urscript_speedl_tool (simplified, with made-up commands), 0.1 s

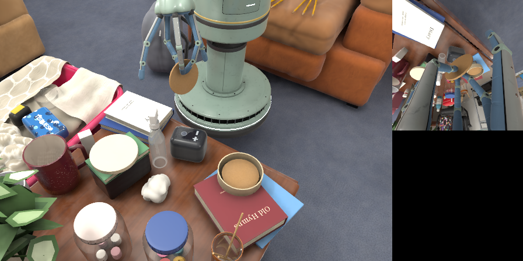R -37 494 669, 10 92 -37, 61 -35 -71, 2, tips 0 -8 190, 103 -33 190, 4 5 193, -4 6 193, -102 -33 189. Camera 734, 0 74 67, 100 0 0

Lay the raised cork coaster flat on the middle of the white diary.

speedl(in_tool([-0.064, -0.144, 0.010, -0.20, -0.11, 0.58]), a=5)
rq_move(255)
set_thumb([0.000, 0.000, 0.000])
set_index([0.000, 0.000, 0.000])
set_middle([0.000, 0.000, 0.000])
set_ring([0.000, 0.000, 0.000])
set_little([0.000, 0.000, 0.000])
